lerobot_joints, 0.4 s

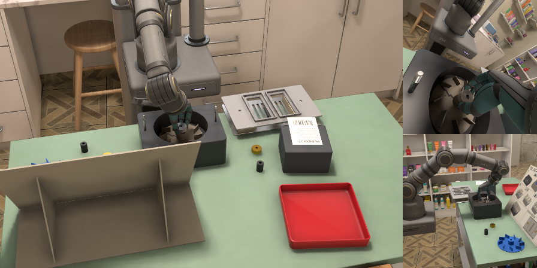R joints 14 44 13 67 11 100 -146, 472 0 864, 0 0 -100, -80 60 0, 25, tips 13 20 104, 20 57 105, 5 58 105. Torso joints 443. Base. Camera 1562 -183 1748, -75 16 -64, 22 98 0
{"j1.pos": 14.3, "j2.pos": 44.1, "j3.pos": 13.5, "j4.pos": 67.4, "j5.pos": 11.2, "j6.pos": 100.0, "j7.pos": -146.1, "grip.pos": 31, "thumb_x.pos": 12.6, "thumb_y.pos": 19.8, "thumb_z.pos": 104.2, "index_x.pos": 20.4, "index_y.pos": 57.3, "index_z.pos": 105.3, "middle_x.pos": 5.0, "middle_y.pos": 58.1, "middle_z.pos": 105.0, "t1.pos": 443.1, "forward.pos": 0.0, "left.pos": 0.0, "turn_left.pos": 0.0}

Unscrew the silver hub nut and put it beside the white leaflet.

{"j1.pos": 17.7, "j2.pos": 39.1, "j3.pos": 12.0, "j4.pos": 75.5, "j5.pos": 19.9, "j6.pos": 91.0, "j7.pos": -134.4, "grip.pos": 38, "thumb_x.pos": 12.8, "thumb_y.pos": 16.1, "thumb_z.pos": 104.5, "index_x.pos": 19.9, "index_y.pos": 60.5, "index_z.pos": 105.6, "middle_x.pos": 4.7, "middle_y.pos": 60.8, "middle_z.pos": 105.2, "t1.pos": 443.2, "forward.pos": 0.0, "left.pos": 0.0, "turn_left.pos": 0.0}
